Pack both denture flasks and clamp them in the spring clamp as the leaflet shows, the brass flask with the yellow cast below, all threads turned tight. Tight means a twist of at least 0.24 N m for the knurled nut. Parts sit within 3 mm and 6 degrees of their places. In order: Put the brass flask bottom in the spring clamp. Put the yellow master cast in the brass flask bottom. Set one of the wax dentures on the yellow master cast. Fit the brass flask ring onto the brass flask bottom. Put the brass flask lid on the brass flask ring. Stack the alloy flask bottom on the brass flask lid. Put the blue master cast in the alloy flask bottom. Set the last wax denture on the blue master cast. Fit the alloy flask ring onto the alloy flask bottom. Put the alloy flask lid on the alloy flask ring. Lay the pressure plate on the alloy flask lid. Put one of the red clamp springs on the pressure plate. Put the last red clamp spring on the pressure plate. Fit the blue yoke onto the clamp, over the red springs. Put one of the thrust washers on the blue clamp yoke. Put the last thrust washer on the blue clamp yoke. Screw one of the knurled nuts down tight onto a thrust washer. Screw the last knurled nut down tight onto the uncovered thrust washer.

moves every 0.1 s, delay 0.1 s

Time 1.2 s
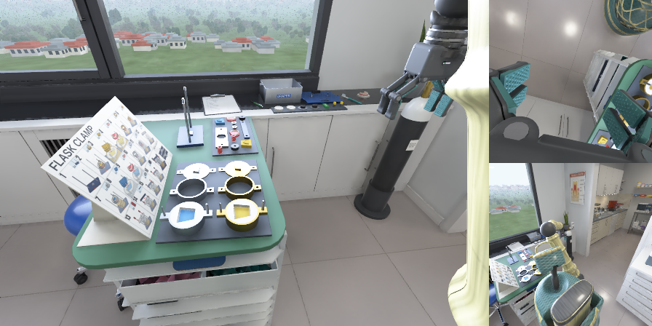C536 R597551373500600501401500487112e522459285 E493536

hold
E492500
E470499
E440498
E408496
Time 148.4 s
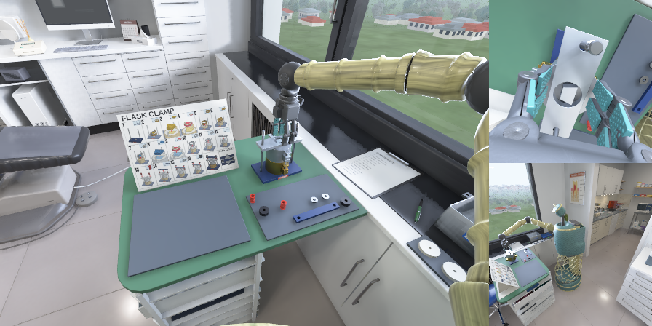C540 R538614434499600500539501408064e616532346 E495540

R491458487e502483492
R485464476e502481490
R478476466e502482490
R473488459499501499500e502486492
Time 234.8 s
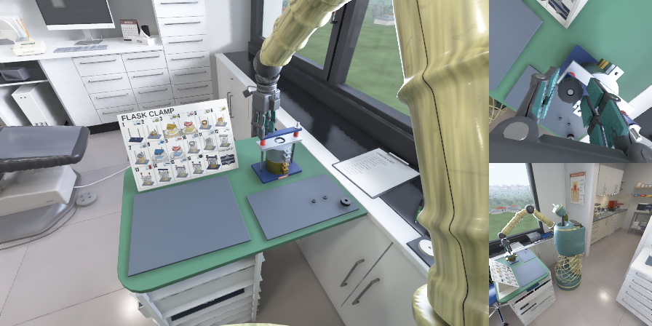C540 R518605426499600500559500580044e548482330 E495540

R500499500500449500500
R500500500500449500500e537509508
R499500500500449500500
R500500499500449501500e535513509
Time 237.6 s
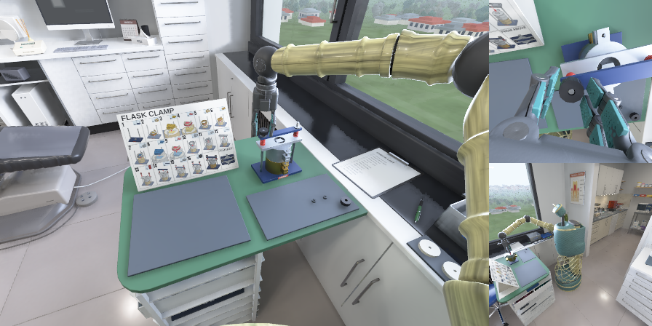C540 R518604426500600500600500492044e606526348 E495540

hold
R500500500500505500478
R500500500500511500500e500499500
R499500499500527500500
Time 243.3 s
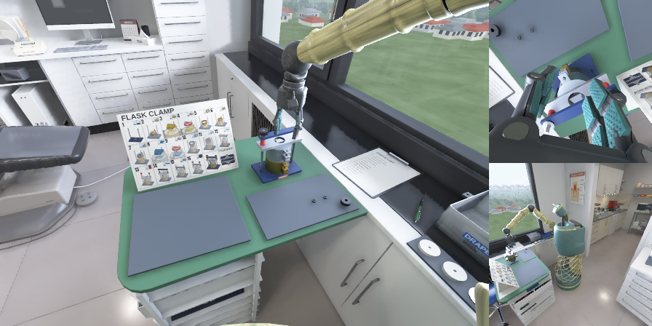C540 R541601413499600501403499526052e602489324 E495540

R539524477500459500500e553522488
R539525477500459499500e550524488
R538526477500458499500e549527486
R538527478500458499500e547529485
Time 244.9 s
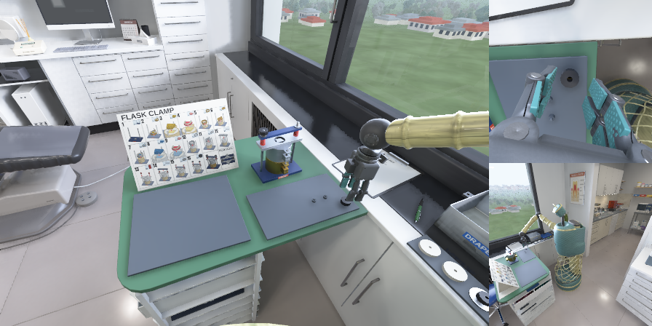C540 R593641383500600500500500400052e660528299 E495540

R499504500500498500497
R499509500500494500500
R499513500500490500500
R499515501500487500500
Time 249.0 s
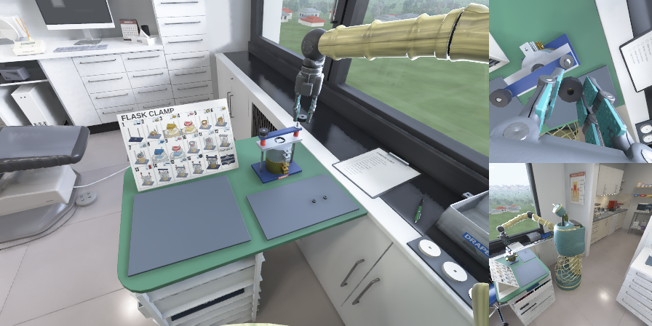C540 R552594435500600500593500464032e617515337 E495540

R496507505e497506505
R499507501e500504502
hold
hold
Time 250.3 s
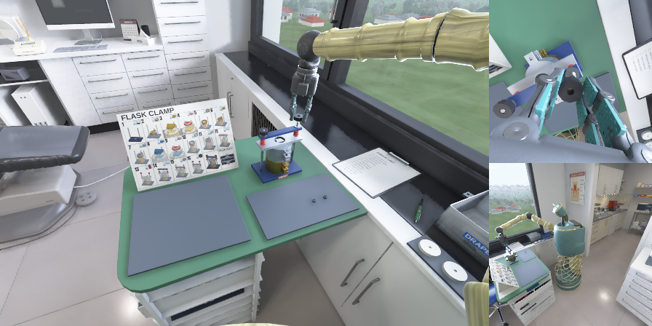C540 R552597439499600500594501465032e615518339 E495540

R501502504
R501502503
R500502501
R500503500
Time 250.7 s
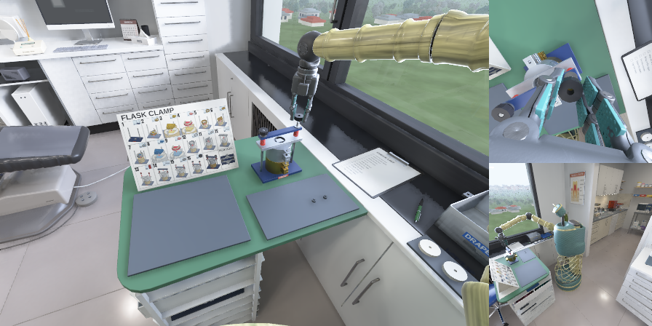C540 R552598440499600500593501464032e614518340 E495540

R500504500
R499504500
R499505500
R499505499
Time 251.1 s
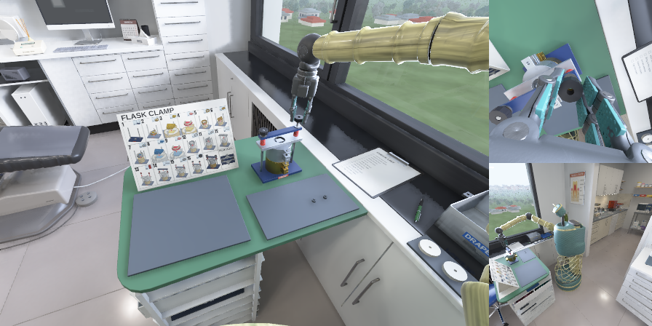C540 R552599440499600500593501464032e614519340 E495540

R499505499
R499505499
R499505499
R499504499
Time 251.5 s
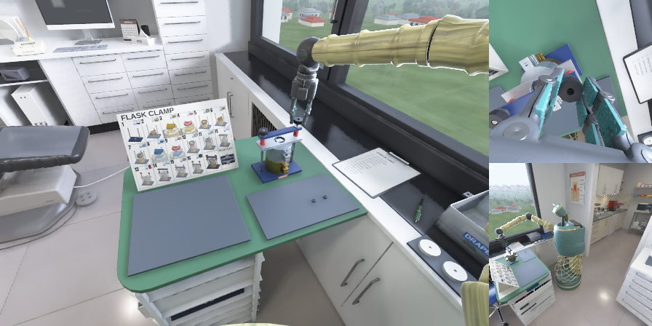C540 R552602441500600501593501464032e614520340 E495540

R499503499
R499499499
hold
hold
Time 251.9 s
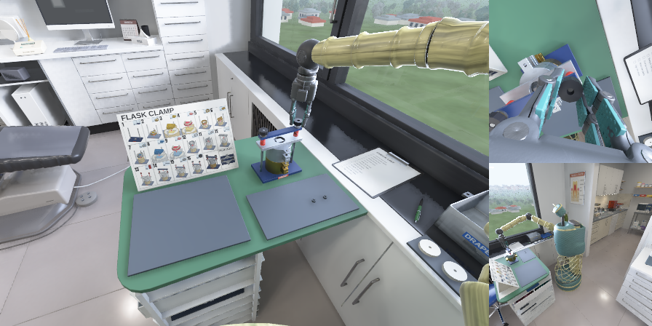C540 R552603441499600501593501464032e614520340 E495540

hold
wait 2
R499499499500508500500
R499499499500519500500
R499499499499533500500
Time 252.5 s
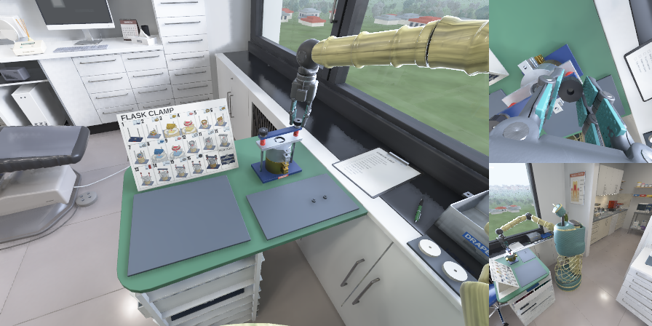C540 R552603441499600501588501452031e613519340 E495540

R499499498499545500500e491488498
R499499498500550500500
R499499498500551500500
R499499498500552500500e487486498
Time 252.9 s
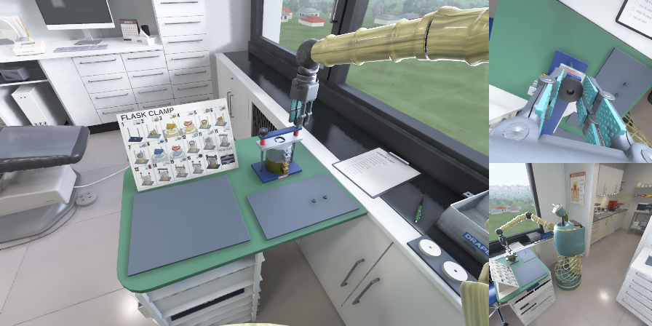C540 R552603441500600501533501406031e608512339 E495540

R499500498500551500500
R499500498500551500500
R499500498500552500500e484484498
R499500498500552500500
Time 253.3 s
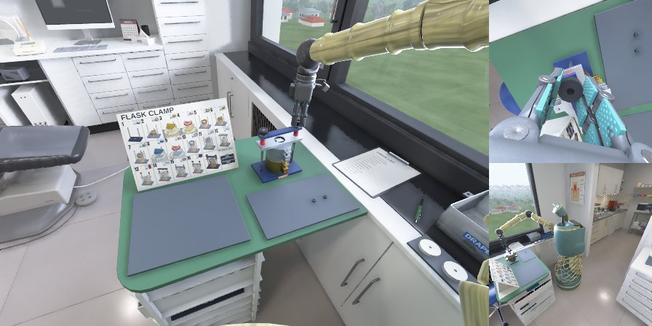C540 R552603441500600501456500410031e602506338 E495540

R500500498500551500500
R500500498499552500500
R499500498499552500500e478486498
R499500498499551500500
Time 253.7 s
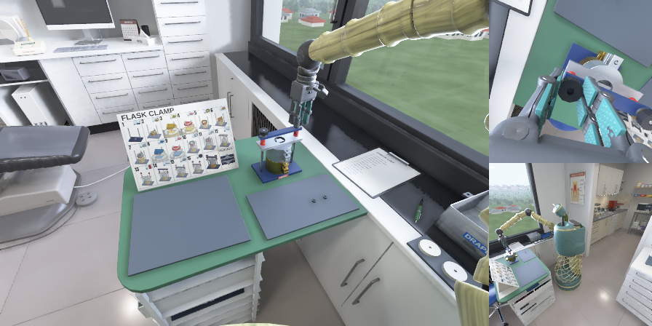C540 R552603441499600501406500467031e593499337 E495540

R500500498499552500500
R500500498499551500500e474487498
R500500498499551500500
R500500498499552500500
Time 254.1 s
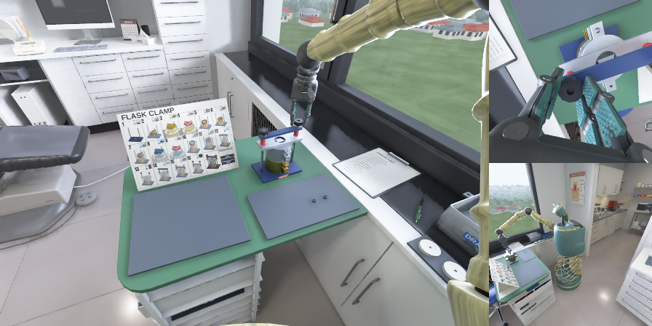C540 R552603441500600501410499543031e581493336 E495540

R500500498499552500500e470490498
R500500498500552500500
R500500498500552500500
R500500498499552500500e467494499
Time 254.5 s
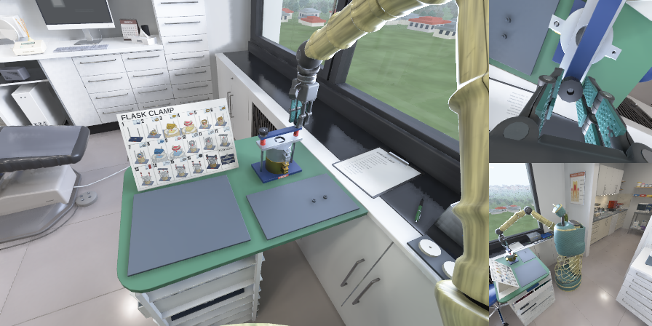C540 R552603441499600501467499594031e567489335 E495540

R500500498500552500500
R500501498500551499500
R500501498499551499500e465499500
R500501498499552499500
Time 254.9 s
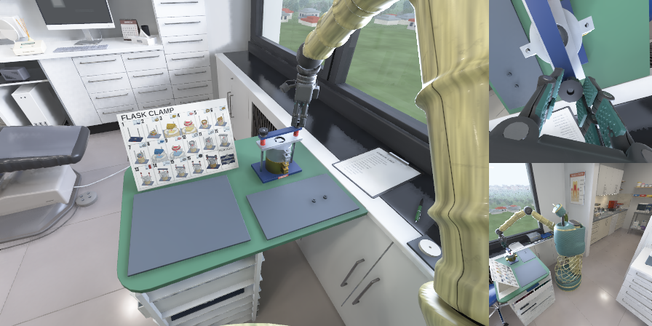C540 R552603441499600501543500590031e553487335 E495540

R501501498499553500500
R501501498499552499500
R500501498499548499500e468506500
R500501498499530499500
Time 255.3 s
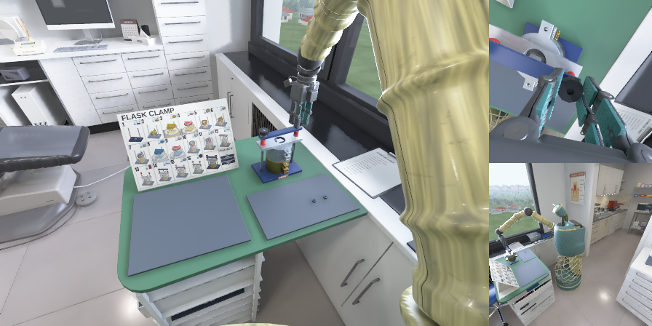C540 R552603441499600501594500535031e538489335 E495540

hold
R501500498499502500500
hold
R500499500500500500500
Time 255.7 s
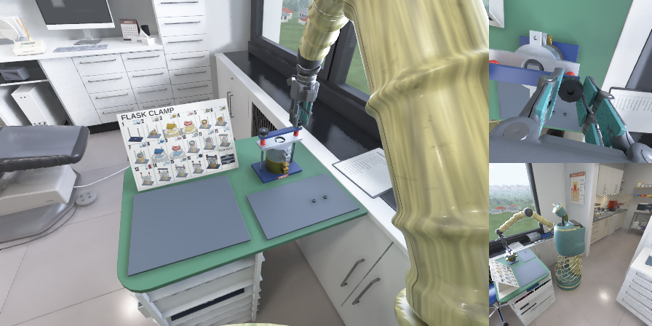C540 R552603441499600501597500526031e537489335 E495540

hold
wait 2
R500500499499495500512
R501500498499486500500
R501501498500469500500
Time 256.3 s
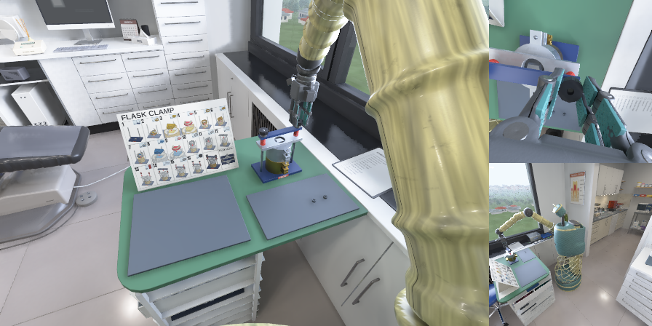C540 R552603441499600500593500536044e538489335 E495540

R500500499500454500500
R499499499500447500500e536496500
R499499500500447500500
R500500500500446500500
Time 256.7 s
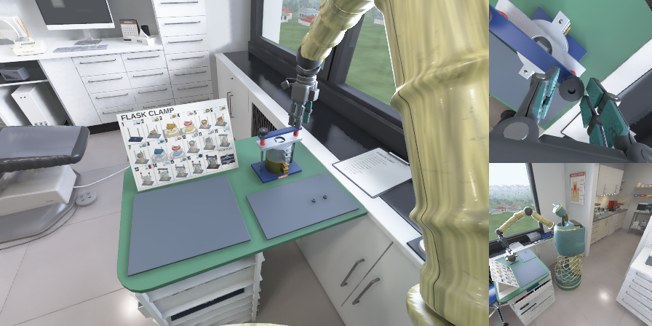C540 R552603440500600500543500590044e552487335 E495540

R499500500500446500500e538502501
R499500500500446500500
R500499500500447501500
R500500500499447501500
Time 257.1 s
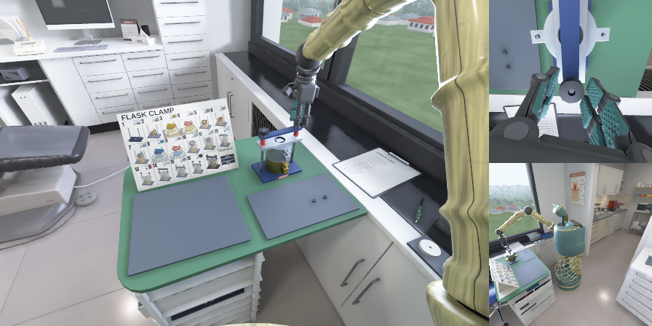C540 R552603440500600501471499596044e568489335 E495540

R500500500500446500500e535510502
R499500500500446500500
R500499499500446500500
R499499500500447500500e532514502
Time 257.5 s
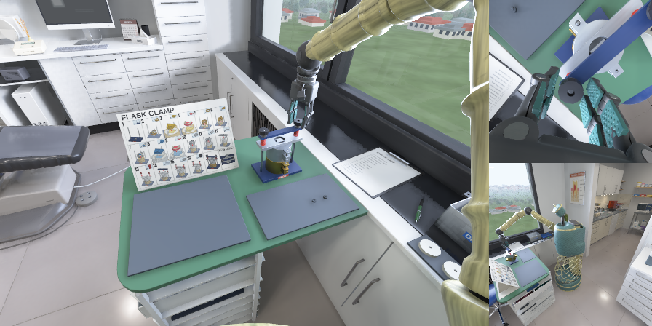C540 R552603440500600500410500543044e582493336 E495540

R499500500500447500500
R500501500500447500500
R499500500500446500500
R499499500500446500500e526518503
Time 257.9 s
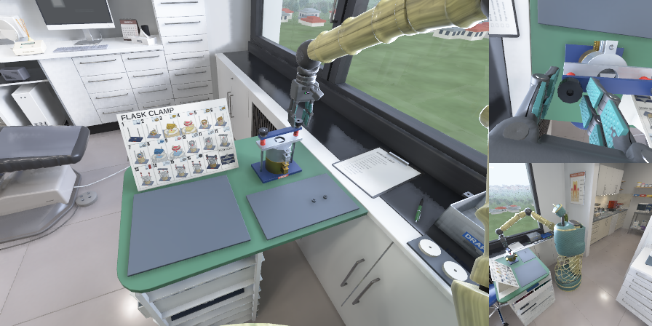C540 R552603440500600500407500463044e594500337 E495540

R500499500500446500500
R500500500500446500500
R499500499500447500500e520518503
R498499499500447500500
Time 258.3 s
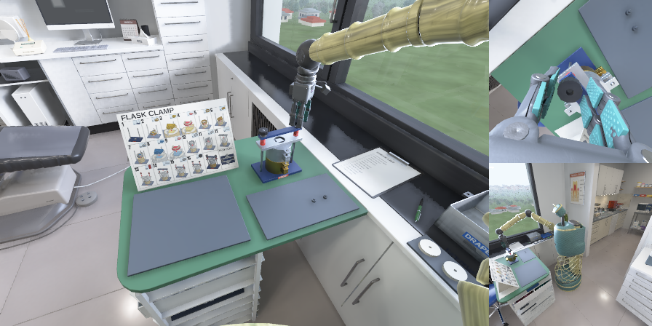C540 R552603440500600501465500406044e604508339 E495540

R500500500500446500500
R500500500500446500500e515517503
R499500500500446500500
R500500500500447500500
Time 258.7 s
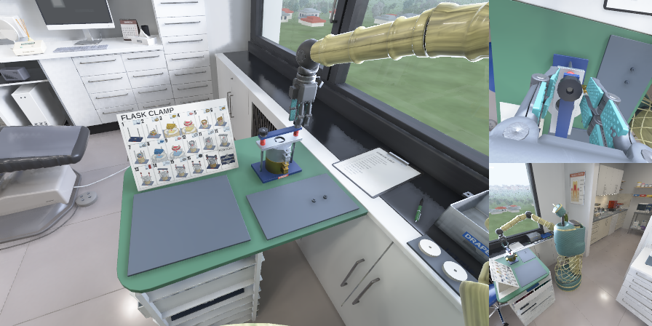C540 R552603440500600500546501411044e611515340 E495540

R499500500500448500500e512516503
R499500499500449500500
R500500500500451500500
R500500500500467500500e506510501
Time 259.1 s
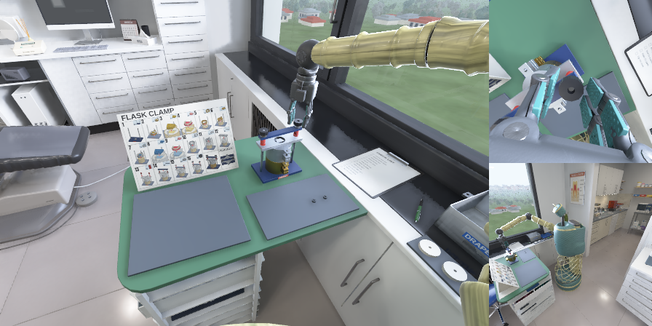C540 R552603440500600500596501471044e615521341 E495540

R499499500500487500500
hold
hold
R499500499500504500483
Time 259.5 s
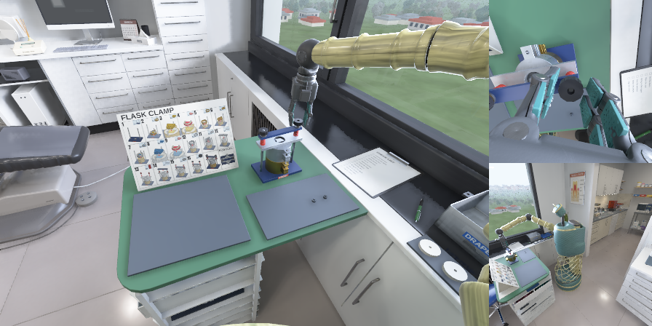C540 R552603441499600500600501491044e616522341 E495540

R500500499500511500500
R500500500500527500500
R499500499500543500500e493490499
R499500499500550500500
